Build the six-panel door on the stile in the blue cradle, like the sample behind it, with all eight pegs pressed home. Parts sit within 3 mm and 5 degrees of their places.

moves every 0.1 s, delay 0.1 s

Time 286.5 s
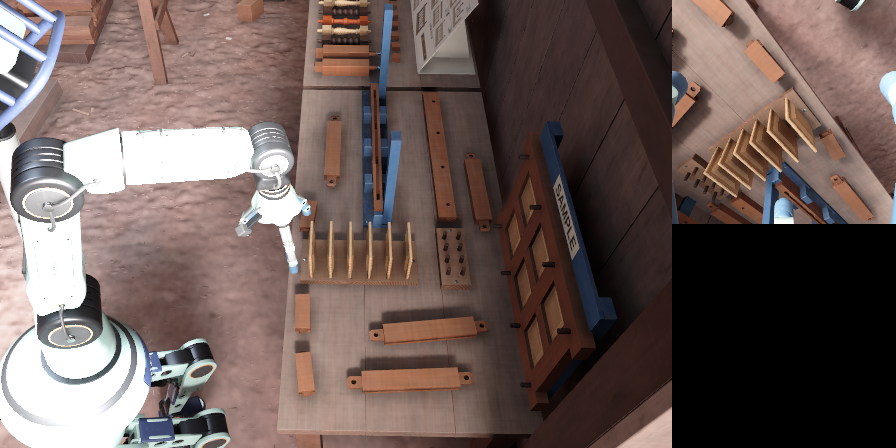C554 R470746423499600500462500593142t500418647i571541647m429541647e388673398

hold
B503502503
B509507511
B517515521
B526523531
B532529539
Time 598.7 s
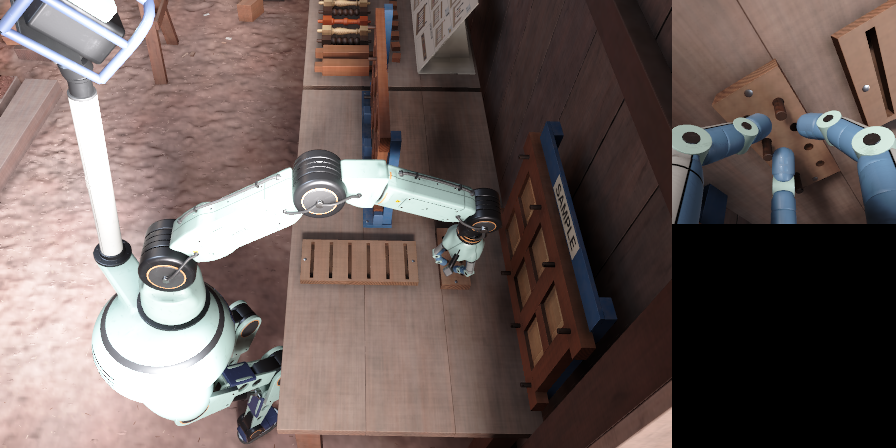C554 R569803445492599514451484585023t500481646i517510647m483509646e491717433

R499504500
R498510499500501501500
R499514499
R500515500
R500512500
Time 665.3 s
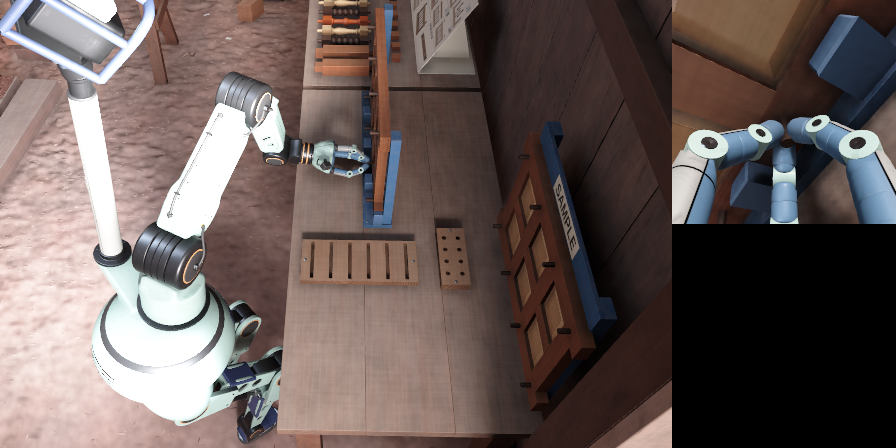C554 R518812533599517498483599499004t500491645i510506646m492505646e448722498

R509500500
R511500500
R511501500
R512501500t500516491i476486483m521486484
hold
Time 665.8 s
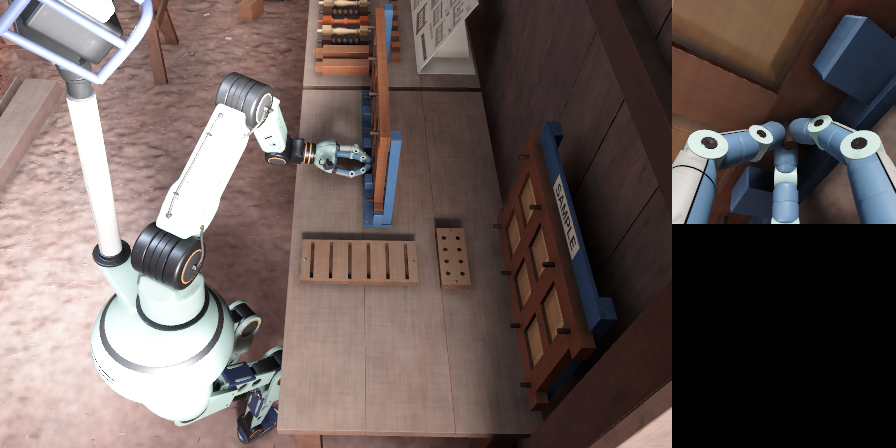C554 R520812534599517498483599499003t500492644i510507646m493506645e449723498

hold
hold
R505501500t500511494i482487488m516490489
R501501500t500504498i494495497m506497497
R500501499t500499500i501500500m499501500
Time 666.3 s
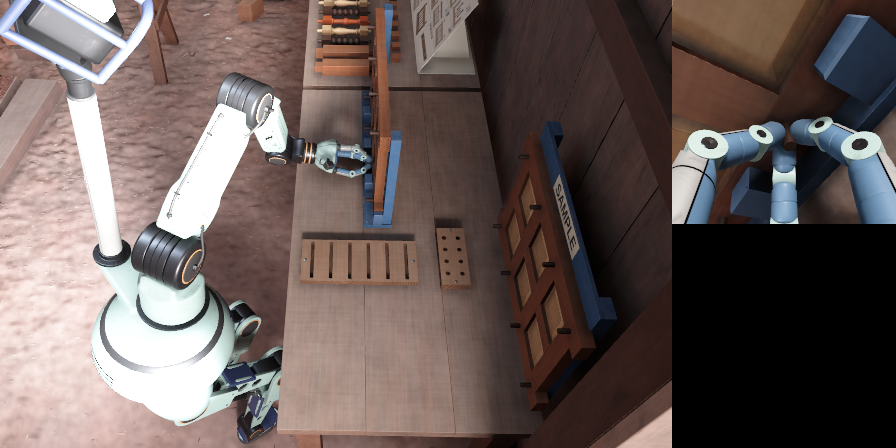C554 R520812534599517498483599499003t500492645i510508647m493504645e449723498

R500501499t500497500i502502500m498502500
R500501500t500496500i504503500m496503500
R500501500t500491500i506502499m492505500
R496500500t500490501i505501500m492504501
R491499500t500493502i503500500m494503501
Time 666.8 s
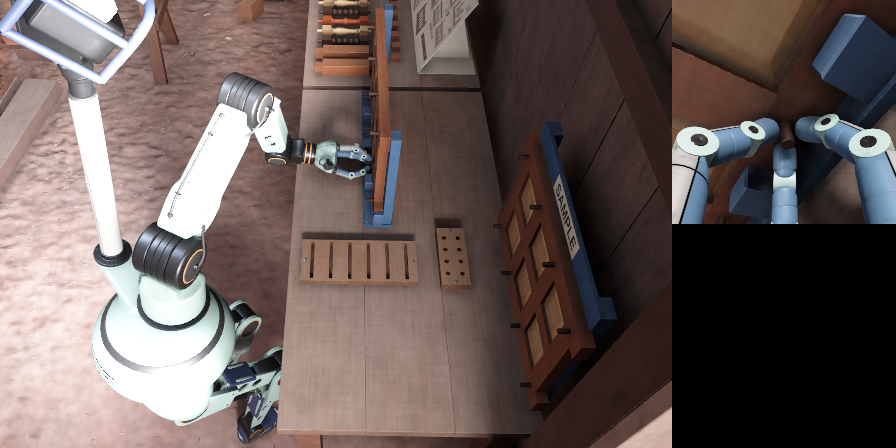C554 R519812533599517498483599499016t500485645i515511646m487508645e449723498

R485498500t500498501i501499500
R480497500t500493501i506503500m493504501
R472493500t500482500i517509500m483509500
R465489501t500475500i522512500m478512500
R464485501t500481500
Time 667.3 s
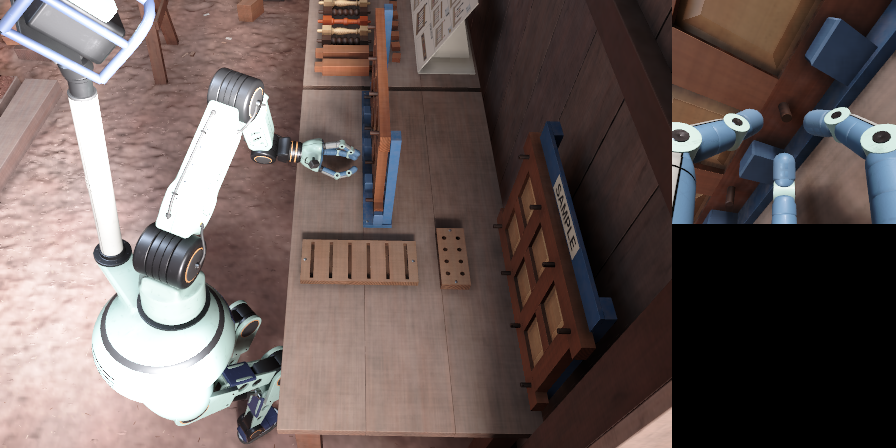C554 R508809533599517498483599499043t500469647i525515647m475515647e443720499

R466483500m490506500
R476486500
R486490500
R494495500
hold
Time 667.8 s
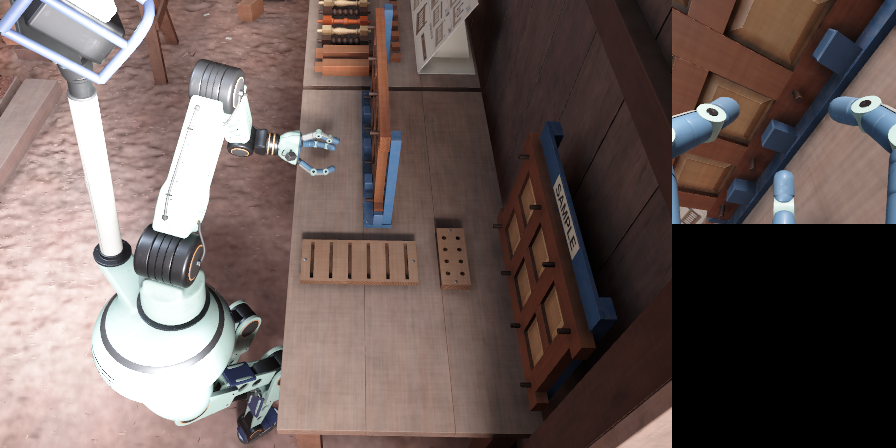C554 R495802533599517498483599499074t500455647i539522647m461522646e434713498

R500500501
hold
hold
hold
hold
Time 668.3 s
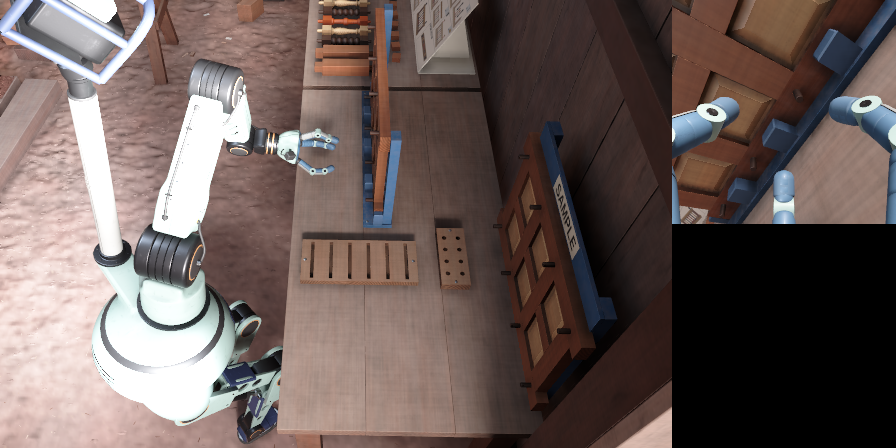C554 R494802534599517498483599499074t500455647i539522647m461522647e434713498

hold
hold
hold
hold
hold
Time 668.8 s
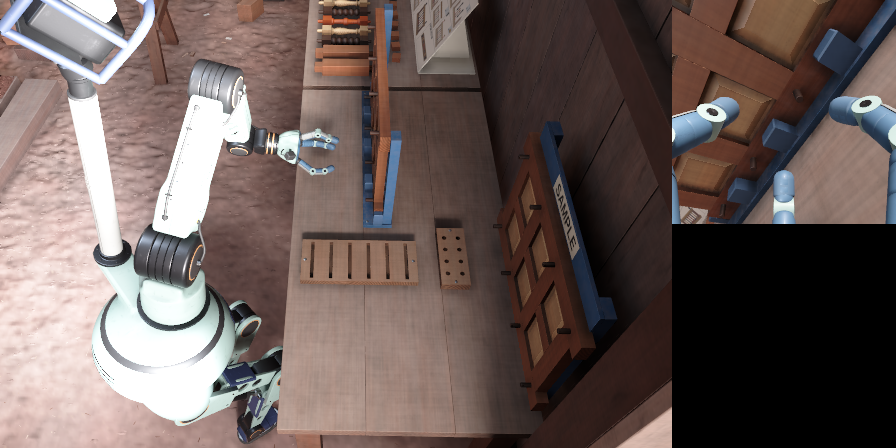C554 R495802534599517498483599499074t500455647i539522647m461522647e434713498

done
